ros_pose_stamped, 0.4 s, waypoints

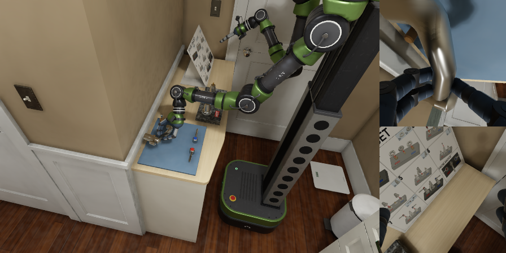R 391 -466 317, 46 -45 -77, -71 -71 0, 126, tips 0 -75 146, 12 74 147, -12 74 147. L 617 270 93, 48 45 -76, -84 48 -24, 16, tips 0 16 144, 12 -17 147, -12 -17 146. Base. Camera 333 1028 988, 13 -69 -71, -97 -24 5
right_pose: {position: {x: 0.3906, y: -0.4659, z: 0.3173}, orientation: {x: 0.869, y: -0.359, z: 0.316, w: 0.131}}
right_gripper: {position: 0.1261}
right_thumb: {thumb_x: 0.0000, thumb_y: -0.0749, thumb_z: 0.1456}
right_index: {index_x: 0.0115, index_y: 0.0737, index_z: 0.1467}
right_middle: {middle_x: -0.0115, middle_y: 0.0737, middle_z: 0.1467}
left_pose: {position: {x: 0.6172, y: 0.2700, z: 0.0930}, orientation: {x: -0.504, y: 0.790, z: 0.065, w: 0.343}}
left_gripper: {position: 0.0160}
left_thumb: {thumb_x: 0.0000, thumb_y: 0.0161, thumb_z: 0.1438}
left_index: {index_x: 0.0115, index_y: -0.0167, index_z: 0.1467}
left_middle: {middle_x: -0.0115, middle_y: -0.0173, middle_z: 0.1459}
base: {forward: 0.0000, left: 0.0000, turn_left: 0.000}

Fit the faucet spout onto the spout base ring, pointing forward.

right_pose: {position: {x: 0.3904, y: -0.4665, z: 0.3171}, orientation: {x: 0.868, y: -0.359, z: 0.316, w: 0.131}}
right_index: {index_x: 0.0115, index_y: 0.0736, index_z: 0.1468}
right_middle: {middle_x: -0.0115, middle_y: 0.0736, middle_z: 0.1468}
left_pose: {position: {x: 0.5842, y: 0.2099, z: 0.1327}, orientation: {x: -0.317, y: 0.845, z: 0.154, w: 0.401}}
left_gripper: {position: 0.0010}
left_thumb: {thumb_x: 0.0000, thumb_y: -0.0167, thumb_z: 0.1239}
left_index: {index_x: 0.0115, index_y: 0.0153, index_z: 0.1297}
left_middle: {middle_x: -0.0115, middle_y: 0.0117, middle_z: 0.1310}
base: {forward: 0.0000, left: -0.0001, turn_left: 0.000}
